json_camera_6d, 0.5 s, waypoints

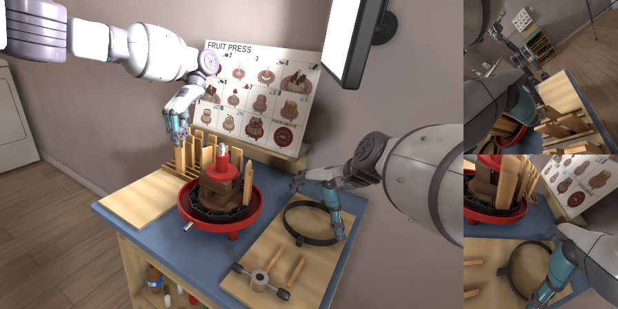R 215 152 679, -5 88 47, -34 -45 82, 119, tips 22 -38 136, 30 153 137, 6 153 138. L -163 -45 816, 1 94 34, 44 -31 85, 0, tips 22 -45 153, 25 -68 155, 9 -54 89. Base. Camera 489, 5 -88 -47
{"right": {"position": [0.215, 0.152, 0.679], "rotation": [-0.938, 0.122, -0.325, -0.344, -0.454, 0.822], "gripper": 0.119, "thumb": [0.022, -0.038, 0.136], "index": [0.030, 0.153, 0.137], "middle": [0.006, 0.153, 0.138]}, "left": {"position": [-0.163, -0.045, 0.816], "rotation": [-0.899, -0.143, 0.413, 0.437, -0.307, 0.845], "gripper": 0.000, "thumb": [0.022, -0.045, 0.153], "index": [0.025, -0.068, 0.155], "middle": [0.009, -0.054, 0.089]}, "base": [0.000, 0.000, 0.000]}

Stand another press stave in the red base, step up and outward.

{"right": {"position": [0.216, 0.152, 0.679], "rotation": [-0.938, 0.122, -0.325, -0.344, -0.454, 0.822], "gripper": 0.119, "thumb": [0.022, -0.038, 0.136], "index": [0.030, 0.153, 0.137], "middle": [0.006, 0.153, 0.138]}, "left": {"position": [-0.132, -0.088, 0.782], "rotation": [-0.976, -0.049, 0.210, 0.213, -0.372, 0.903], "gripper": 0.000, "thumb": [0.023, -0.061, 0.147], "index": [0.028, -0.052, 0.149], "middle": [0.009, -0.054, 0.082]}, "base": [0.000, 0.000, 0.000]}
